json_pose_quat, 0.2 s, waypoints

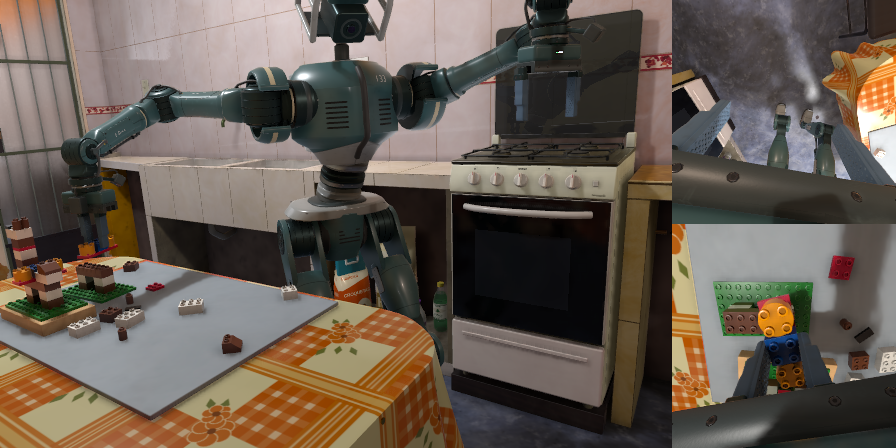R 21 -640 138, 0 0 -100, 61 79 0, 30. L 515 213 373, 0 0 -100, 0 -100 0, 110. Base. Camera 1267 -522 411, -91 35 -23, 37 93 -6
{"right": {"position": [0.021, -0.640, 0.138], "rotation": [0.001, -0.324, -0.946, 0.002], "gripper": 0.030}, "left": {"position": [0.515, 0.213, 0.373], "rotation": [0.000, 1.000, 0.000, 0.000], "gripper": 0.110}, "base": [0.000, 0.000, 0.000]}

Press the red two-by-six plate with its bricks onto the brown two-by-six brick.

{"right": {"position": [0.003, -0.651, 0.130], "rotation": [-0.003, -0.393, -0.919, 0.004], "gripper": 0.000}}
